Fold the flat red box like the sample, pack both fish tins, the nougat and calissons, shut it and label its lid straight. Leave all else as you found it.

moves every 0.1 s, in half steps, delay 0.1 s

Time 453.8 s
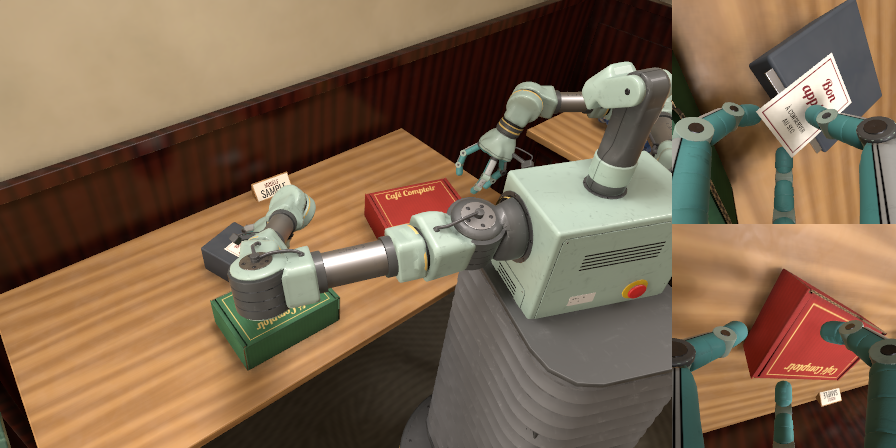C542 R589718539460591487414458471074t500455647i539522646m461522646e683664540 L453732483459587528429450549044t500530646i526485646m474485647e471664399

Lt500496500i496503500m504502500
Lt500496500i496503500m504502500
Lt500496500i496503500m504502500
Lt500496500i496502500m504502500
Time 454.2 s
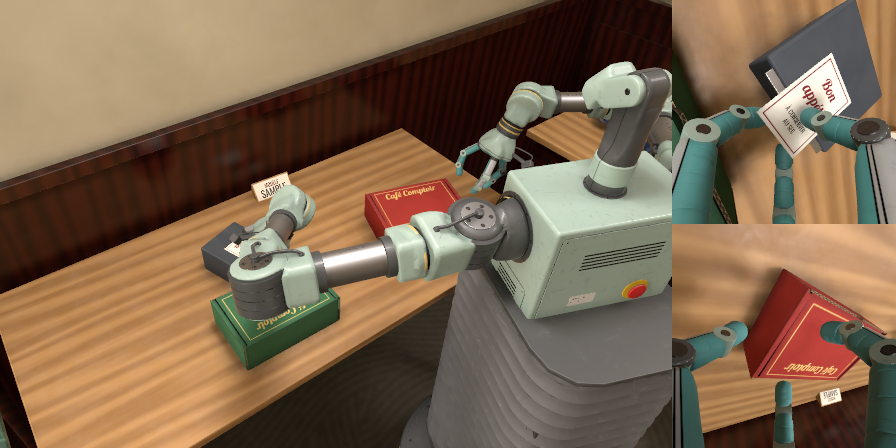C542 R589718539460591487414458471074t500455647i539522646m461522646e683664540 L453732483459587528429450549033t500525646i522488646m479488647e471664399

Lt500496500i496502500m504502500
Lt500496500i496502500m504502500
Lt500496500i496502500m504503500
Lt500495500i496502500m504503500
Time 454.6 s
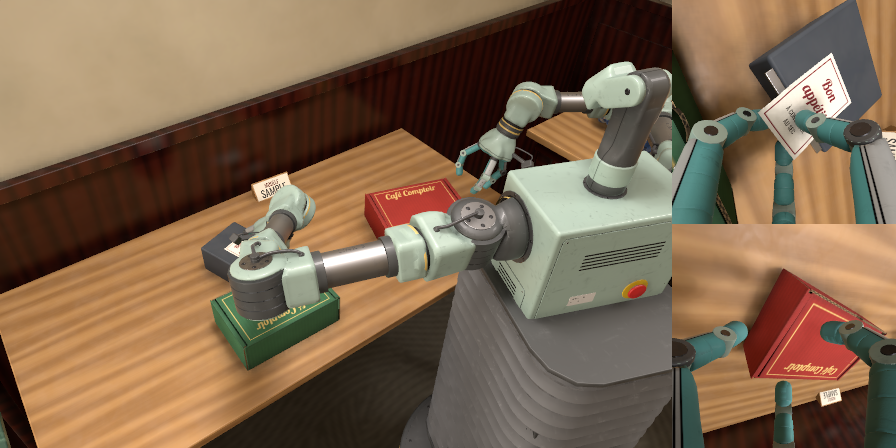C542 R589718539460591487414458471074t500455647i539522646m461522646e683664540 L453732483459587528429450549023t500520646i517490647m483490647e471664399

Lt500501500i496503500m505503500
Li496503500m505502500
Li495503500m505502500
Li495503500m505503500
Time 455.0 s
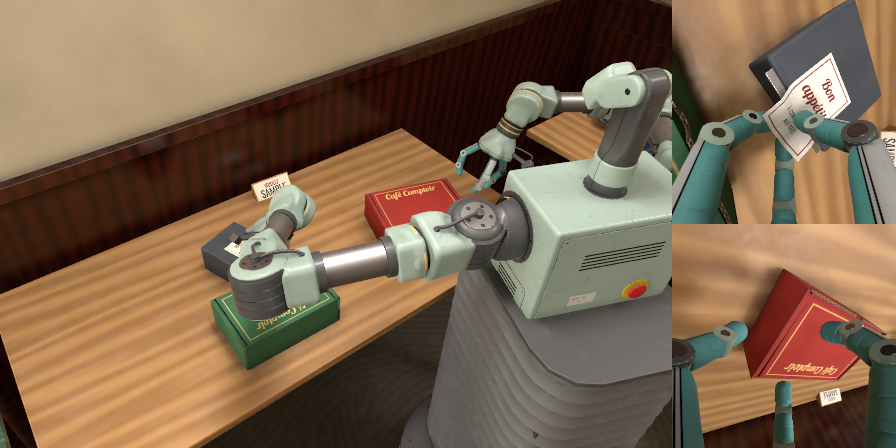C542 R589718539460591487414458471074t500455647i539522646m461522646e683664540 L453732483459587528429450549016t500519647i513493647m488493647e471664399

Li495503500m505503500
Li495503500m505503500
Li496502499m503502499
Lt500495498i494503496m506503496
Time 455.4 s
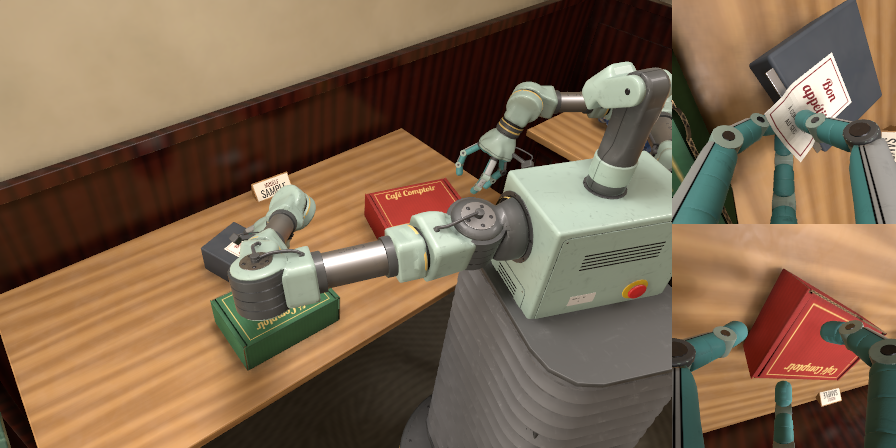C542 R589718539460591487414458471074t500455647i539522646m461522646e683664540 L453732483459587528429450549008t500520647i508496647m493496647e471664399

Lt500494498i493503495m507504495
Lt500493498i493503496m507504496
hold
Lt500495498
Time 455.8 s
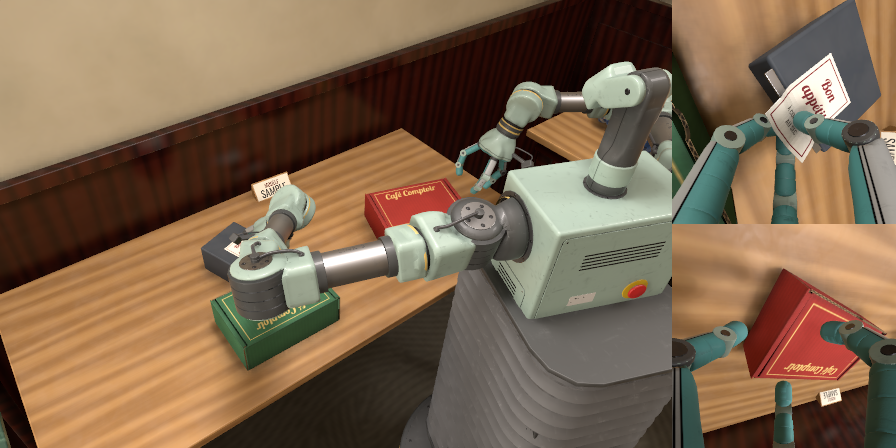C542 R589718539460591487414458471074t500455647i539522646m461522646e683664540 L453732483459587528429450549004t500518646i506498646m494499646e471664399

Lm507502496
Lt500495498i492502496m508502496
Lt500493497i491503495m509503495
hold
